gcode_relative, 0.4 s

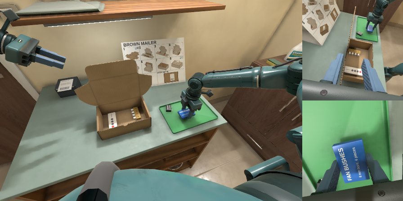R 461 -342 38, 1 1 -100, -100 -3 -1, 49. L 607 154 342, 0 -82 -57, -100 0 0, 37. Base. Head -18 45. Camera 107 -25 565, 67 -22 -71, -31 -95 0

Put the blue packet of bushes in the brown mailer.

T1 G91 G1 X0.2 Y0.8 Z15.5 A0.0 B0.0 C0.0 S29.7
